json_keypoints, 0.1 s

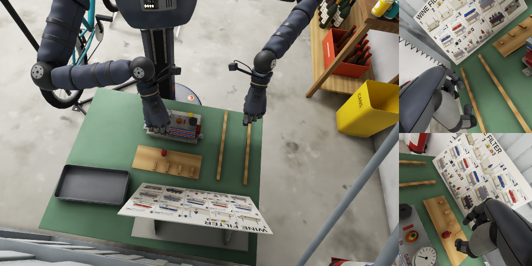R 494 -52 981, 0 -1 -100, 98 21 0, 18, tips 15 24 124, 15 70 125, 6 43 74, -10 40 66, -21 39 59. L 490 261 952, 0 0 -100, -94 34 0, 18, tips 17 -24 106, 17 -70 108, 7 -44 74, -10 -40 66, -21 -39 60. Camera 892 -66 1751, -41 16 -90, 21 97 8
{"right": {"points": [493.4, -51.5, 1101.3, 475.0, -56.2, 981.3, 512.0, -48.2, 981.3], "thumb": [15.1, 23.7, 124.4], "index": [15.4, 69.9, 125.0], "middle": [6.2, 43.3, 73.7], "ring": [-9.8, 40.0, 65.5], "little": [-21.1, 39.0, 59.3]}, "left": {"points": [489.4, 261.0, 1072.2, 471.7, 267.9, 952.2, 507.8, 254.7, 952.3], "thumb": [17.1, -23.6, 106.4], "index": [17.1, -70.2, 107.5], "middle": [6.7, -43.9, 74.0], "ring": [-10.3, -40.0, 65.8], "little": [-21.2, -38.9, 59.8]}}

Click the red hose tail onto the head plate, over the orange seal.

{"right": {"points": [512.9, -59.4, 1071.4, 498.5, -64.1, 951.4, 527.2, -53.9, 951.4], "thumb": [15.6, 26.3, 123.7], "index": [15.9, 67.1, 124.3], "middle": [6.2, 43.3, 74.3], "ring": [-9.9, 40.8, 65.2], "little": [-21.4, 39.0, 59.9]}, "left": {"points": [489.4, 261.0, 1072.2, 471.4, 268.1, 952.2, 508.0, 254.6, 952.2], "thumb": [16.8, -23.2, 106.6], "index": [17.1, -70.7, 108.0], "middle": [6.7, -43.9, 73.6], "ring": [-10.4, -40.4, 66.0], "little": [-21.6, -38.8, 59.9]}}
